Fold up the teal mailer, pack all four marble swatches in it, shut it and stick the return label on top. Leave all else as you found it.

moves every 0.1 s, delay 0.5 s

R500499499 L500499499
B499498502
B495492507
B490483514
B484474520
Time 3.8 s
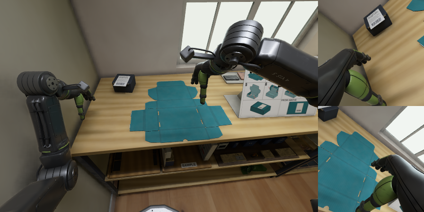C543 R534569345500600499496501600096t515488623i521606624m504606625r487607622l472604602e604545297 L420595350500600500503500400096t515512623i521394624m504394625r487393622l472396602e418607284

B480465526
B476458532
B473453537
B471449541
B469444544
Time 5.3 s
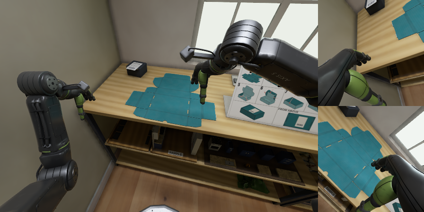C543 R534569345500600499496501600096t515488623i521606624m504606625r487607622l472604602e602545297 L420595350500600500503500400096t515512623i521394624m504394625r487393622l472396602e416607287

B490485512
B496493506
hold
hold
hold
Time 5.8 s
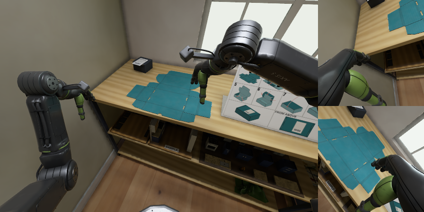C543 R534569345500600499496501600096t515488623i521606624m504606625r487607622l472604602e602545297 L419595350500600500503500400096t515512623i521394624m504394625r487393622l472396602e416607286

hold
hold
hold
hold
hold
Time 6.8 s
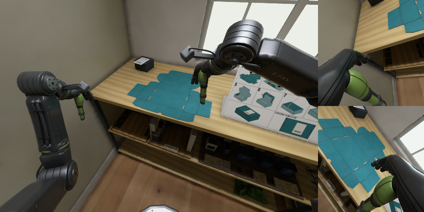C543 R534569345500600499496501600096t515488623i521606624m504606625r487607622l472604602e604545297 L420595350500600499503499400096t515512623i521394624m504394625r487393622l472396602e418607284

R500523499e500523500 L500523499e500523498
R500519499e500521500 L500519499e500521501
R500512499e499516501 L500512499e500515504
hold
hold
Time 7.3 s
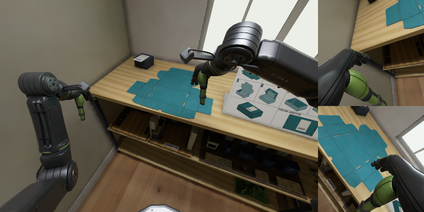C543 R534570345500600499496501600096t515488623i521606624m504606625r487607622l472604602e604544297 L420596350500600499503499400096t515512623i521394624m504394625r487393622l472396602e418607283

hold
hold
hold
hold
R498500499500500501500
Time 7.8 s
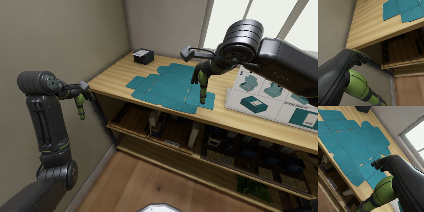C543 R534569345500600499496501600096t515488623i521606624m504606625r487607622l472604602e604545297 L420595350500600499503499400096t515512623i521394624m504394625r487393622l472396602e418607284

R495501499499500503500
R491503498497500506500
R487504497496500510500e501502499
R483504497495500513500e501502499
R480504496493501515500e502503499
R475504495492501518500e501506500
R472503494490502521500e500506500
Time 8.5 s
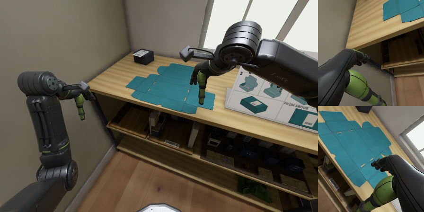C543 R532570344496600497496503600096t515488623i521606624m504606625r487607622l472604602e604546297 L420595350500600499503499400096t515512623i521394624m504394625r487393622l472396602e418607284

R470500493488504524500e500507500
R469497493486505526500e501507499
R468492494483506529500e501509500
R469488496481509531500e502508499
R470482499478511533500e501509499
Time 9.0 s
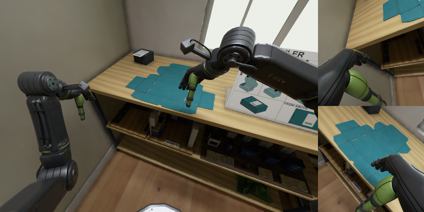C543 R519572342466592484495516599096t515488623i521606624m504606625r487607622l472604602e604548297 L420595350500600499503499400096t515512623i521394624m504394625r487393622l472396602e418607284

R474477503476512535500e502510498
R479473510474514537500e502511498
R486471518471516537500e502511498
R494468526469518538500e500513499
R504468534467519540500e502512497
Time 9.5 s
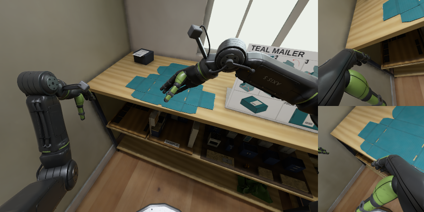C543 R502567339425558469494541591096t515488623i521606624m504606625r487607622l472604602e604551297 L420595350500600499503499400096t515512623i521394624m504394625r487393622l472396602e418607284

R515474542466520541500e503512496
R526481550465522541500e503512496
R537489555463524542500
R547494556462524544500
R550496552462521547500
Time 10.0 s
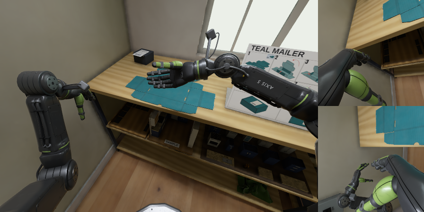C543 R493549350403480486476574563096t515488623i521606624m504606625r487607622l472604602e605557296 L420595350500600499503499400096t515512623i521394624m504394625r487393622l472396602e418607284

R546497543464516548500e496507502
R541499535468513548500e496502503
R540501529471511548500e495505503
R538507525473510548500e495506503
R537511522476510548500e495505503
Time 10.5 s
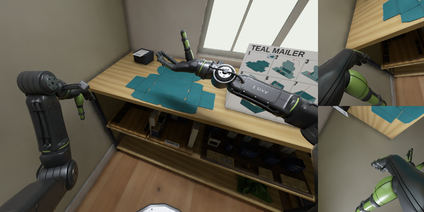C543 R516540384461431561429565528096t515488623i521606624m504606625r487607622l472604602e605564294 L420595350500600499503499400096t515512623i521394624m504394625r487393622l472396602e418607284

R535515518479510547500e495505503
R533518514481511546500e495505503
R530520510484511545500e495504503
R527521507486511543500e495504503
R524521505488512540500e495504503
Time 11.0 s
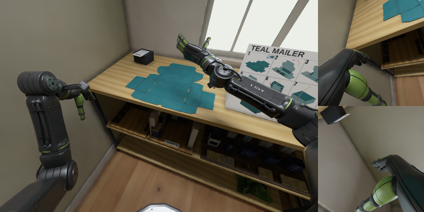C543 R539544401523465591404506526096t515488623i521606624m504606625r487607622l472604602e603566296 L420595350500600499503499400096t515512623i521394624m504394625r487393622l472396602e418607284

R522521503490512538500e495504503
R519519501492512535500e496504502
R516518500494512532500e496503502
R514518499495512529500e496503502
R512516498495512526500e496503502
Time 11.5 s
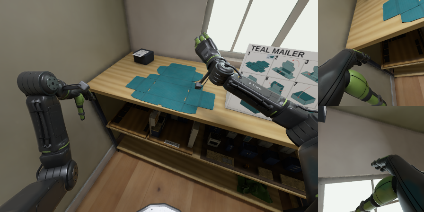C543 R558559407547531583440442555096t515488623i521606624m504606625r487607622l472604602e601569297 L420595350500600499503499400096t515512623i521394624m504394625r487393622l472396602e418607284

R510514497496511523500e496504502
R509511497497510519500e498501501
R507510496498508516500e498501501
R505507497498507513500e498501501
R503506497499505509500e498502501
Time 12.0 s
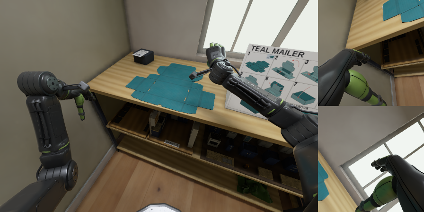C543 R566570407537562569490429570096t515488623i521606624m504606625r487607622l472604602e600570297 L420595350500600499503499400096t515512623i521394624m504394625r487393622l472396602e418607284

R502503498499503506500e498502501
R502501498500502503500
R501500499500501501500
R500499499
hold
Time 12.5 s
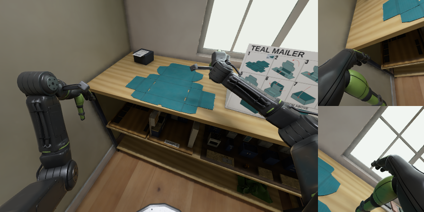C543 R570577405524576561525435572096t515488623i521606624m504606625r487607622l472604602e598571298 L420595350500600499503499400096t515512623i521394624m504394625r487393622l472396602e418607284

hold
hold
hold
R500498498
R500497498
hold
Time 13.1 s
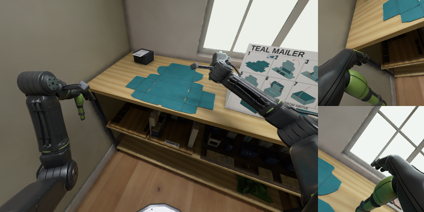C543 R570578405523577560528436571096t515488623i521606624m504606625r487607622l472604602e598572298 L420595350500600499503499400096t515512623i521394624m504394625r487393622l472396602e418607284

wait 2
R499503499t500508501i500493501m500492500r500492500l500494503 L507499510503500500500t500492501i500507501m500508500r500508500l500506503
R499506499t500512501i500488501m500488500r500488500l500491505 L515499521506500500500t500489501i500512501m500512500r500512500l500509505
R500509499t500513501i500486501m500488500r500488500 L519499526507500501500t500487501i500514501m500512500r500512500
R500508499t500512500i500489500m500488500r500488500l501494503 L519499526508500501500t500488500i500511500m500512500r500512500l501506503
R500508499t500512500i500489500m500488500r500488500l501491503 L519499525508500500500t500488500i500511500m500512500r500512500l501509503e503498503
R499507498t500512500i500489500m500488500r500488500l501490502 L518499525508499500500t500488500i500510500m500512500r500512500l501510502e500497503
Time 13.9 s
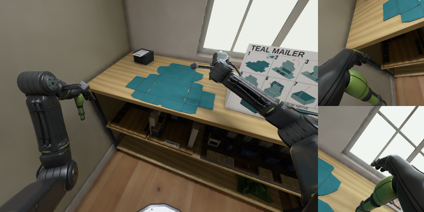C543 R570577405523577560528436571096t515488623i521605624m504606625r487606622l472604602e598572298 L420595350500600500503500400096t515512623i521395624m504394625r487393622l472396602e418607284

R499507498t500512500i500489500m500488500r500488500l500488501 L517499525508499500500t500488500i500511500m500512500r500512500l500512501e505498504
R500507499t500503500i500499500m500499500r500495500 L519499525508500500500t500497500i500501500m500501500r500505500l499505499e504497504
R500508499t501515498i500493499m500497499r500495500l499494498 L519499525508500500500t501485498i500507499m500503499r500505500l499505498e499495505
R499508499t500502500i500496500m500496500l499499499 L518499525508500500500t500498500i500504500m500504500r500503500l500501499e501495505
R499508499t500501500m500495500l500498500 L518500524508500500500t500498500m500505500l500503500e500494506
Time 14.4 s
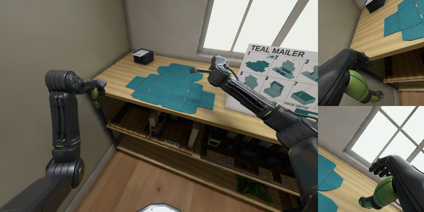C543 R570583405523577560528436571058t515510624i521583626m504584625r488584622l473586610e598574297 L431595366499599514504514401058t515490624i521417626m504416625r488416622l473414610e423607286

R500507499t500502500i500498500m500499500 L518499524508500500500t500497500i500503500m500501500e502493507
R499508499t500499500i500500499m500499500 L517499525508500500500t500501500i500501500m500501500e504493508
R499507499i500501500 L518499525508500500500e502491508
R499508499i500501500 L518499524508500500500i500499500e501490509
R500507499 L518500524507500500500e501489510
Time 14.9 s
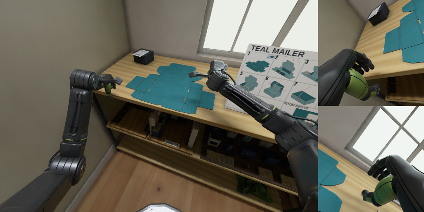C543 R570587405523577560528436571039t516521624i521574625m504576625r488576622l472578609e598576297 L441595380499596527504527404039t515479624i521425625m504424625r488424622l473421609e424605289

R499508499 L518500524507499500500e504489511
R499507499 L516499523507499501500e503488510
L510499514505500500500e501491506
hold
hold
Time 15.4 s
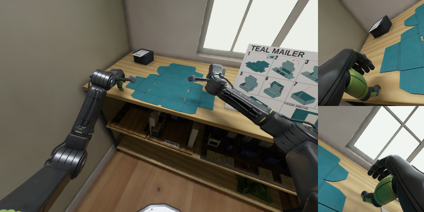C543 R570593405523577560528436571040t515520624i521575625m504575625r488575622l473577609e597578296 L452595396498591540504540409040t515481624i521426625m504425625r488425622l472423609e425599294

L499499498
hold
R500499499
hold
L499498498
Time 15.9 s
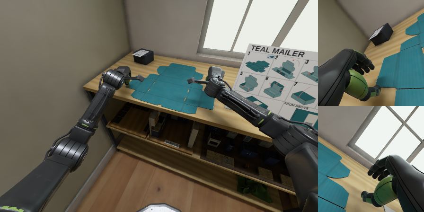C543 R570595405523577560528436571040t515519624i521574625m504575625r488575622l473577609e597579295 L456595402498589546504547412040t515481624i521426625m504425625r488425622l472423609e425596296

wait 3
L500498499e506502500
Le515507499
Le522510498
Le525510497
Le526508497
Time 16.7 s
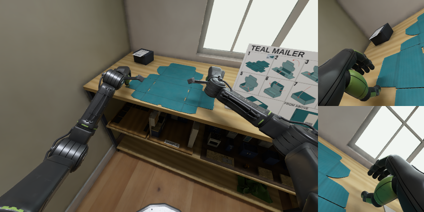C543 R570595405523577560528436571040t515519624i521574625m504575625r488575622l473577609e597579295 L456595402498589546504547412040t515481624i521426625m504425625r488425622l472423609e425596296

Le522506497
L499500499
hold
hold
hold
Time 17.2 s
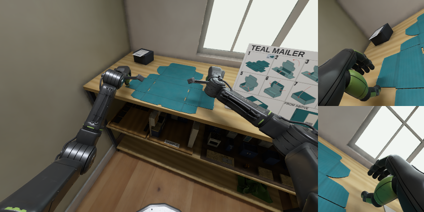C543 R570595405523577560528436571040t515519624i521574625m504575625r488575622l473577609e597579295 L456595402498589546504546412040t515481624i521426625m504425625r488425622l472423609e433599295

R500512499 L499512501e493502498
R501524499500501499500 L500524503501500500500e485503496
R500522499 L499522503e486502497
R499511500 L499511501e491500499
R499507499 L499507499500500500500e493499499
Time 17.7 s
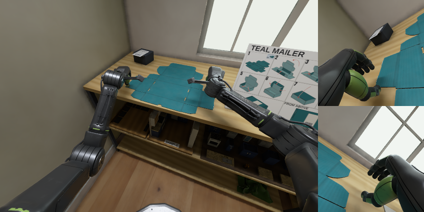C543 R570595405523577560528436571040t515519624i521574625m504575625r488575622l473577609e597579295 L456595402498589546504546412040t515481624i521426625m504425625r488425622l472423609e439601295

R499505498 L499506498e494499499
R500504499 Le496500500
Rt499496501 L499505500
Lt499504501
R500502501500500500500t499494501 Lt499505501
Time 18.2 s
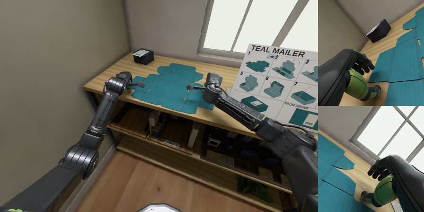C543 R570604405524576560528436571039t515520624i521574625m504575625r488575622l473577609e596583295 L457604404498588547504547412039t515480624i521426625m504425625r488425622l472423609e434602293

R499503500t499493501 L500504501
R495502498 L505504502t499506501
R490501495t500492501 L510503503e502496503
R486500493t501490501 L513502503t501506501e501494505
R486500491t501490501 L511502503e501494505
R488501485499498500500t501490501 L505502504t504507501e500495504
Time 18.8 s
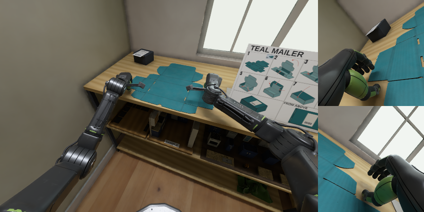C543 R570604405524576560528435571037t515523624i521574625m504575625r488575622l473577609e596583295 L457604404498588547504547412037t515478624i521426625m504425625r488425622l472423609e432602294

R489501478498497500500t501490501e511499492 L498502506e495493504
R488502472498496500500t501490501e513499490 L492503508501500500500t505506501e492492504
R484502469498496500500e512502489 L489503510t504504501e493493504
R481502466498496500500e510504489 L487504511t502503501e496493504
R476503463498496500500t502490501e507505491 L487504512t500502501
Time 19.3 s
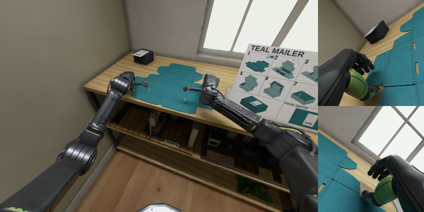C543 R565604402524576560528435571038t514522624i521574625m504575625r488575622l473577609e595584295 L461604405497588547504547412039t512479624i521426625m504425625r488425622l472423609e432599296

R472502461498496500500e503506493 L486504513501499500500
R468503461498496501500e498508496 L485504514
R464503461498496501500e493509500 L486503515t498503500
R461504460498496500500e488512503 L486503515
R458504461497496500500t502490500e482514506 L487503514501500500500
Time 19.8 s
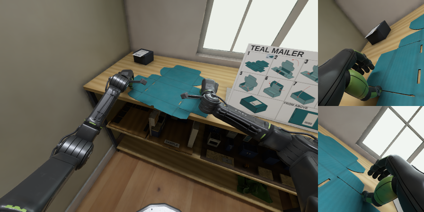C543 R558604388520578560524437574039t514520624i521574625m504575625r488575622l473577609e601584290 L458603410498588548504548412042t517482625i521426625m504425625r488425622l472423609e429594299

R456504462497496500500e476514509 L487503513t497503499
R453505464498496500500t502488500e470516510 L488503512
R453506466498496500500e466516511 L490503511t496503500
R453506469497496500500 L491502509501500501500
R455501473498497500500t501497500 L492502507
